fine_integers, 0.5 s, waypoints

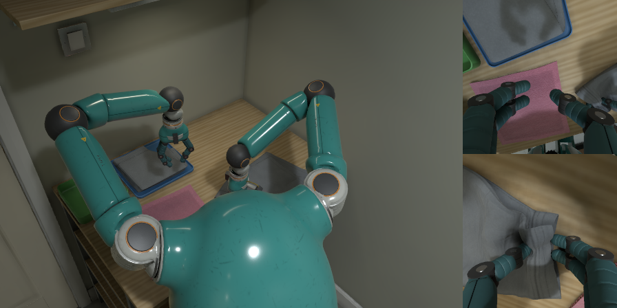R 348 -122 819, 9 -10 -99, -66 74 -13, 26, tips 0 -20 146, 12 23 147, -12 23 146. L 466 59 959, 0 0 -100, -8 -100 0, 26, tips 0 22 145, 12 -21 146, -12 -21 146. Base. Camera -436 239 1820, 68 -28 -67, -35 -94 4
34796,-12198,81937,-10921,28902,-1922,2603,0,-2017,14560,1152,2278,14653,-1151,2315,14645,46620,5935,95902,31362,-1210,-62,2613,0,2215,14542,1152,-2080,14646,-1152,-2137,14645,0,0,0

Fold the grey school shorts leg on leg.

35388,-12954,81616,-10906,28905,-2026,32,0,-1043,14579,1151,1523,14674,-1152,1560,14658,46659,5909,95880,31365,-1209,-70,2555,0,2198,14541,1151,-2069,14651,-1151,-2213,14679,-30,56,1
